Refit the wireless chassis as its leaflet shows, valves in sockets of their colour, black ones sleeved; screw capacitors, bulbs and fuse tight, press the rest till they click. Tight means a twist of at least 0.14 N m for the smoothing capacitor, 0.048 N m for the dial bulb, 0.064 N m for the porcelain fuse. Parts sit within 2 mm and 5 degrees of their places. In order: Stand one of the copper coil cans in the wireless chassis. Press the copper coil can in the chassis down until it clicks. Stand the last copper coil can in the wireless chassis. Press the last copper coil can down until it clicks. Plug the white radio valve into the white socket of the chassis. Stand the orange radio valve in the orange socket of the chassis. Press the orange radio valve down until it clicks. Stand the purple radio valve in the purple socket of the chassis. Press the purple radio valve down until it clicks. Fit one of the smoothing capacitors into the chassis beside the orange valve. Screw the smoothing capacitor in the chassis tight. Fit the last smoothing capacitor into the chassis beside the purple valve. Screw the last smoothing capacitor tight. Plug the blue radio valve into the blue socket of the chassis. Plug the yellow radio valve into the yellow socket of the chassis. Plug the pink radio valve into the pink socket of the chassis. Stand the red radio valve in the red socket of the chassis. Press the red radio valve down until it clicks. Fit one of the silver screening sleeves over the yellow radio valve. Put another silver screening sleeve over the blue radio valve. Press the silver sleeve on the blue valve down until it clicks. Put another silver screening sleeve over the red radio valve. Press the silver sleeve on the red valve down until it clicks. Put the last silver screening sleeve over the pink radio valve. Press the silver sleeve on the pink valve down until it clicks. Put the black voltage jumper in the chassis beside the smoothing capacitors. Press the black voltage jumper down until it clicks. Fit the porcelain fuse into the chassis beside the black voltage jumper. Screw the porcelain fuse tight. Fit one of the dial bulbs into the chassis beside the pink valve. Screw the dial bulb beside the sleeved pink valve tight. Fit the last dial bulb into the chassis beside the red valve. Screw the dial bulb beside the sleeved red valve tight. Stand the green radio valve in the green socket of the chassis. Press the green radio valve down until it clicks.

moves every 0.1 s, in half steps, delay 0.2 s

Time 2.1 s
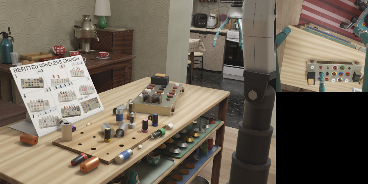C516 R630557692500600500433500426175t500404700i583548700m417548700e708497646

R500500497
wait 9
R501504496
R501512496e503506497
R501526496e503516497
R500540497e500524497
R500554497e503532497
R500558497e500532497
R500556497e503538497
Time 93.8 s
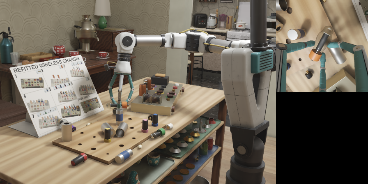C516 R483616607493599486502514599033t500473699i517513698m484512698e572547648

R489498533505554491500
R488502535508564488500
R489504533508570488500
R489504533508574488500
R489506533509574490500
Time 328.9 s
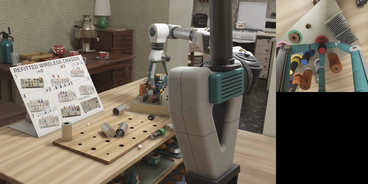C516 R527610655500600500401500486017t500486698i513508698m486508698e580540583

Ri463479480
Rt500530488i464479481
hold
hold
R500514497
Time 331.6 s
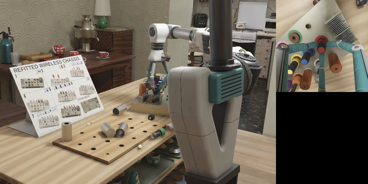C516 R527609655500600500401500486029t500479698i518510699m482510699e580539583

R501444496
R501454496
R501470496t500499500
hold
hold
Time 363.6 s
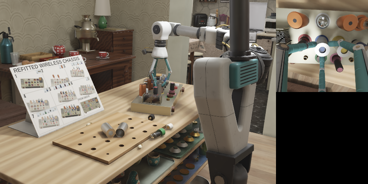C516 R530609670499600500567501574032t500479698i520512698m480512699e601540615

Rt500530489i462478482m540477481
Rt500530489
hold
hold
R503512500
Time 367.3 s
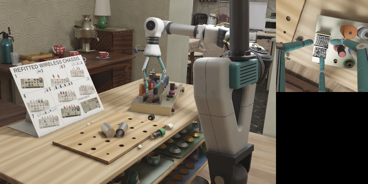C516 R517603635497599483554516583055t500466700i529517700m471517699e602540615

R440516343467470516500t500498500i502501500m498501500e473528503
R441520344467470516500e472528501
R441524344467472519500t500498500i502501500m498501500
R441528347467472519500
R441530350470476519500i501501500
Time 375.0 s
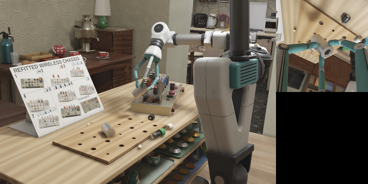C516 R509595612470581449581493442035t500480697i524512699m478511699e615542614

R525492550480566468500
R524494548481566470500
R524494548480566471500t500500499
R525494550479566470500t500501500i484497496m515498496e512490495
R525494550477566471500t501500500i485498496e512490495
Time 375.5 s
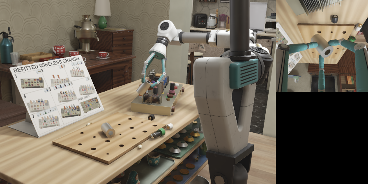C516 R514594623465581453542469415035t500480698i524512699m478511699e618541613

R525494550477566471500e510492495
R525494550476566473500e508494497
R525492550476566473500e506492497
R525494550475566474500
R525494553475566474500
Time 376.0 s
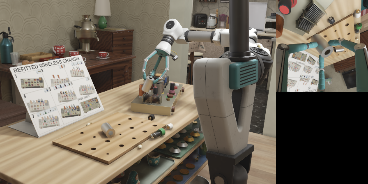C516 R519593634461581457493451413035t500480698i524512699m478511699e621539612

R527494560473566476500
R532496566475562477500
R535496575478556480500
R533500573484542485500
R529504564490528491500
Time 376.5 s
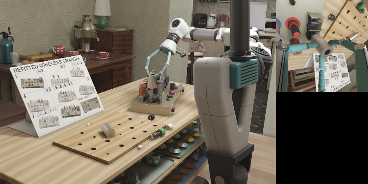C516 R524591646456581461449442437035t500480698i524512699m478511699e621539612

R522508544494516495500
R514506523
Rt500499500
R501500499501500499500i484498496m515499496
hold
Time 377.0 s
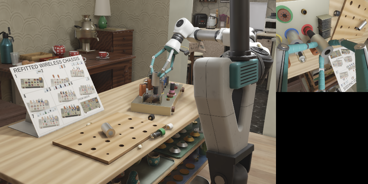C516 R529592658454581463436441451035t500480698i524512699m478511699e618540613

hold
Rt500504499i489495497m511495497
hold
hold
Rm512497497
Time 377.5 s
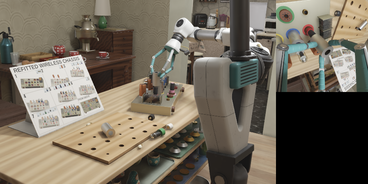C516 R529592658455581463436442450035t500480698i524512699m477511699e617539613

Ri488497497
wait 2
R501508493499500501500
R500518492m513498497
R501530493500500503500i488497497
R500536494
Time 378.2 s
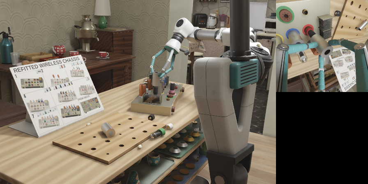C516 R529593657455581463436441450035t500480698i524511699m477510699e618540613

R501540496t500502500i487498497
R501542496
R501544496
R500542497e493512502
R500542497t500502499e490506502
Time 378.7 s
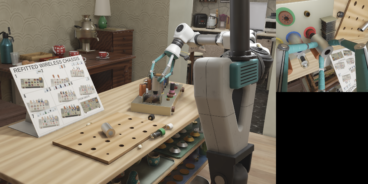C516 R529600657454581463437441450035t500480698i524512699m477511699e619543613

R500540497e489506503
R501534496e492510503
R501530496
Rm514498497
Rt500501500
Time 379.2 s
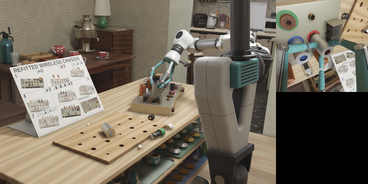C516 R529608657454580463437441450035t500480697i524512699m477511699e619545613

Ri487498497
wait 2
Rt500501500i493499499m507499499
Rt500501500i500499500m501500500
Rt500499500i501500500m499500500
Rt500498500i501501500m499501500
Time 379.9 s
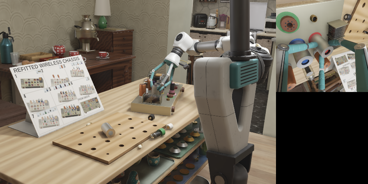C516 R529610657454581463437441450036t500480698i524512699m477512699e619545613

Rt500497500i501502500m498501500
Rt500497500i502502500m498502500
Rt500491501i505504500m495504500
Rt500490501i504503500
Rt500492501i502502500m497503500
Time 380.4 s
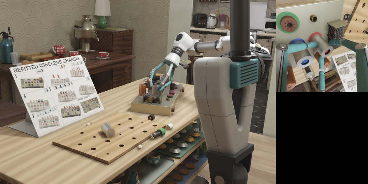C516 R529610657454581463437441450043t500476698i527514699m474513699e619545613

Rt500496501
R498500496501502496500
R497498494504504490500
R494494492510508480500
R492492488516512471500
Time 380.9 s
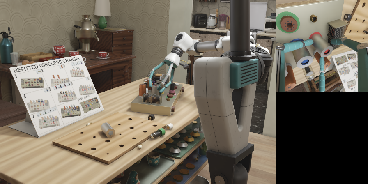C516 R529610657454581463436441450055t500466699i530517699m470517699e619545613

R489488485521516462500t500502500i497499500m503499500
R488488484526520453500t500508498i490495498m510495498
R485488484527520452500t500501500i499500500m501500500e456454501
R485490487527520455500t500510498i489494497m511493497e452456500
R488492489525518461500t500499501i502501501m497501501e453462501
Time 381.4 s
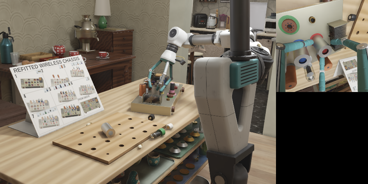C516 R528609656472593478420464452043t500471698i524514698m476514699e615536613

R491492489522516466500m498501501e455468499
R491494489520514472500t500495501i505503502m495503502e460482502
R492496490517512478500t500498501e466492502
R495498493512508484500i501501500
hold
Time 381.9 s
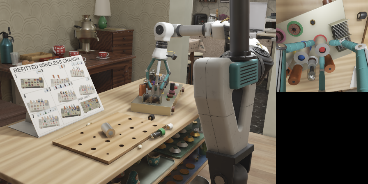C516 R527608656493600494410491458046t500470699i525514699m475515700e609531613

R498500496504502496500t500506500i495497500m505497500
Ri496498500
Rt500506499i496498500
Rt500504499i496498499m505498499
R501504496t500515495i482490494m518489493
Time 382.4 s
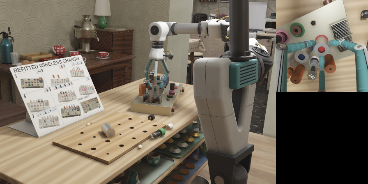C516 R527608655500600500408500461038t500475700i522513699m478513700e606530613

R501512496t500519494i477486492m524485491
R503520497t500522493i474485490m527483489
R501526499t500524492i471483488m531481487
R501528499t500527490i468481486m534479484
Rt500530489i464479484m538477482
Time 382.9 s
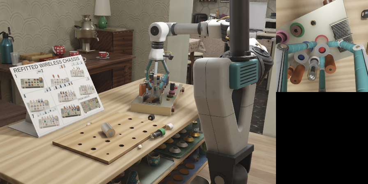C516 R527609655500600500408500461032t500478698i519511698m480512699e606530613

Rt500531488i462478482m540476481
Rm539477481
hold
hold
R500514497
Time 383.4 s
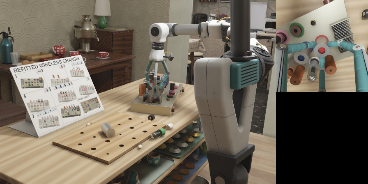C516 R527609655499600500408500461031t500478698i519511698m481512698e606531613

R500506497
R500498497
R501492496
R501492496
hold
Rt500524492i471483488m531481487
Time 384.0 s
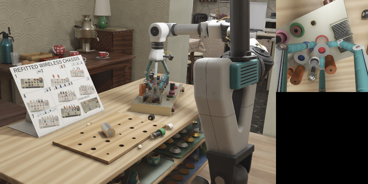C516 R527609656500600500408500461032t500478698i519511698m481512698e606531613

Rt500522494i474484490m528483489
hold
Rt500522493i473484489
hold
hold
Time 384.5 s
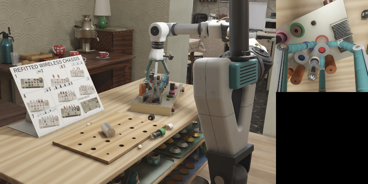C516 R527609656500600500408500461032t500478698i519511698m480512699e606530613

R498492496
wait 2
R500494494t500526491i469482486m532480485
R501498496t500519494i478487491m524486491
Rt500506499i492496498m508495498
Rt500499500i501500500m499500500
Rt500499500i501501500m499501500
Rt500499500i502501500m499501500
R500500497t500498500i502501500m499501500
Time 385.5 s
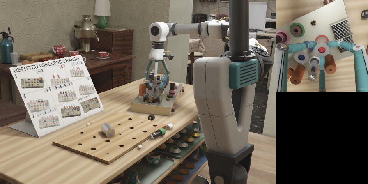C516 R527608655500600500408500461036t500476699i520512699m479513699e606530613

R500502497t500495500i504502500m496502500
Rt500494500i504503500m496502500
Rt500496500i504502500
hold
R501498496m499500500
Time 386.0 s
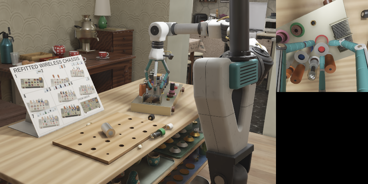C516 R527608655500600500408500461047t500469699i525515699m475515700e606530613

R501484496
R500468494
R493460481
R482464460500498500500i501501501m499500500
R468476425503490503500
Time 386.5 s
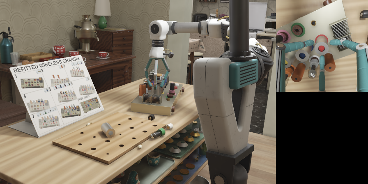C516 R527604655500600500408500461049t500469699i527515699m473515700e606529612

R455486395507480504500t500499500i501501500m499501500e508480494
R447496371513464506500m499501500e511480494
R443500357519448509500t500498501i501501500m498501500e505480494
R442506353523438510500e504486496
R442508353526432510500t500498500i502501500m498501500e491482495
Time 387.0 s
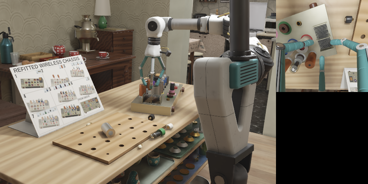C516 R518601636497600506416500446052t500468699i528516699m472516700e607525611

R442508356527430509500e481476494
R443508357530428506500t500498500i502501500
R443510357531428501500m499501500
R445512358533430500500t500498500i502501500m499501500
R443514357534432498500
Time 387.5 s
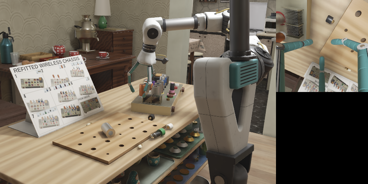C516 R505603608485596522450512414057t500465700i530518700m470517700e602520610

R443516357537432495500t500498500i502501500m498501500e394454474
R443518357539434495500t500499500e375446460
R443520357541434494500t500499500m498501500
R443524357541438491500t500499500
R445528358540442488500e337464418
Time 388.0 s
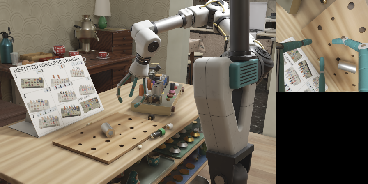C516 R493605581474589537495537407061t500463700i532519699m468518699e578510604

R445532367533452490500i501500500e344474407
R448532378526466492500
R458532403515480495500
R467530429507488498500
R481522458
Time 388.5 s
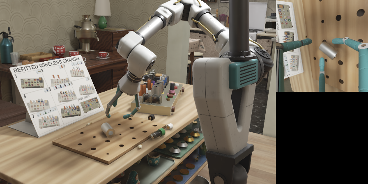C516 R481610556467582547525556421062t500462700i533519699m468519699e546506586

hold
R500504492500500500500
hold
R500502497
hold
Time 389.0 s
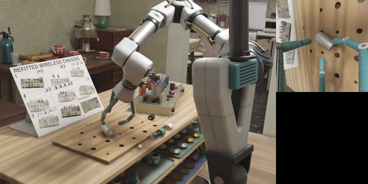C516 R479613551466582547527556422062t500462700i533519699m468519699e541508582

R499508499503500497500
R494520500505502491500
R490530502508504485500
R487538502512504481500
R488542505510504482500
R490546505509502487500e466520478
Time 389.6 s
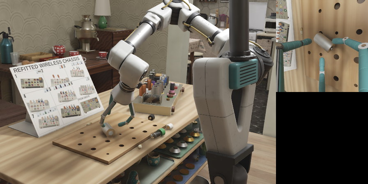C516 R478617552472582550529557423062t500462700i533519699m468519699e536510580

R493546507
R495540509
R496530504500500500500
hold
R499508499
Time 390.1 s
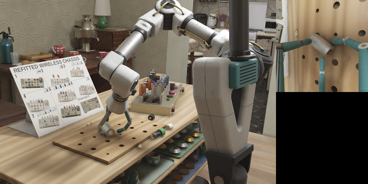C516 R477625554477581554532558425062t500462700i533519699m468519699e530515577

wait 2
Rt500503500i498499500m502499500
Rt500509500i493496500m507496500
Rt500512500i490494500m510494500
Rt500501500i490494500m510494500
Rt500503499i498499499m502499499
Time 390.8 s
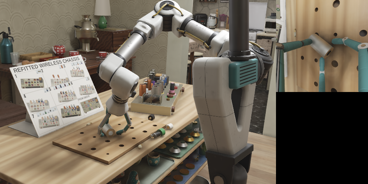C516 R476626554477581553532558425053t500467700i529516700m472516700e530516577

Rt500506498i497499498m504498498
Rt500508498i496499498
Rt500510498i493496498m507496498
hold
R500498497t500508499
R500492497i493497499m507496499
R501486496
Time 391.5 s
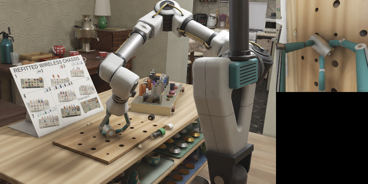C516 R476625554477581554532558425043t500471699i524513699m476513699e530515577

R501480496t500504499i492497498m508496498
R503470494t500503499i490496497m511496497
R503462494t500503500i488496497m513497497
R504456490t500505499i489496497m511496497
R504456490t500506499i487495497m513495497
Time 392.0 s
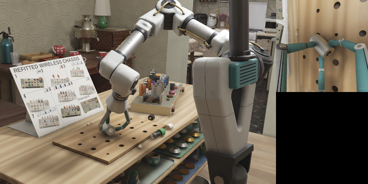C516 R477622554477581553532558425037t500477698i523511698m477511699e532513577

R502468491i486494496m514494496
Rt500504498i484494495m516494495
Ri483495495m517495495
Rt500504499
Rt500503500
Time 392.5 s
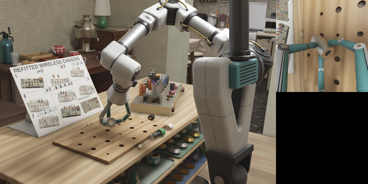C516 R477615553477582553532558425033t500481697i523510698m477509698e534509577

hold
Rm517496495
Ri483496495m518497495
R500504497
R500506500
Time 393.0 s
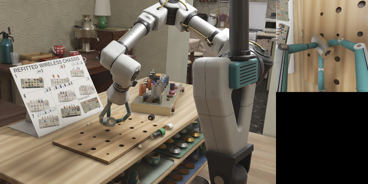C516 R477615553477581553532558425033t500481697i523510698m477510698e534509577

Ri482497495
Rm518497495
R500502497
hold
Ri481497495
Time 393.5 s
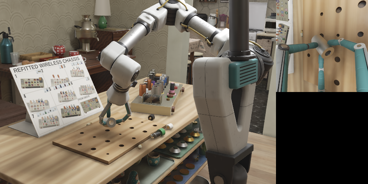C516 R477615553477581553532558425033t500482697i523510698m477510698e534510577

R500498497
R504480501t500502499i481498495
R508460510499502501500m518498495
R521436533496506504500e568456535
R538424559492510512500t500501500i482497496m519498495
R557426592485520519500
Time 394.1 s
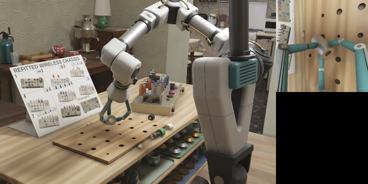C516 R478610555477582553531558424033t500482696i522511698m477511698e538507579

R573436617477528528500i482497495
R582450630469538534500i480496495m520497495e715510614
R585462636465544539500i480496494e736532606
R586470634462548539500m519497495e742554587
R585476633459550539500t500500501i481497495e740580566
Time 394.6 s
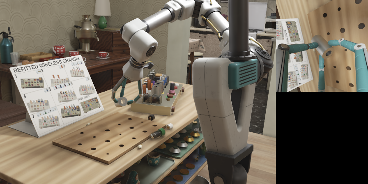C516 R491598577471585544504548412033t500482697i523512699m477511698e574504600

R583478635458552538500m519498495e737596545
R583482635457552536500e723608521
R583484637456552533500t500500499e702608500
R583486637453550531500e679610484
R583488637452550529500i481498495e649600473
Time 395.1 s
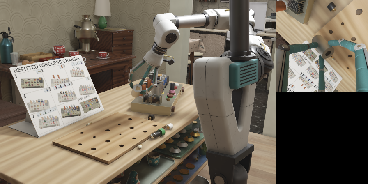C516 R508593604461587530463515408033t500482697i523512699m477512698e620523609

R583488637452550527500e626590468
R585488639450550525500t500504499i485493496m515493496e600574467
R585490639450552522500e576558469
R585492639449552521500
R583492637447550520500i484495496m516495496
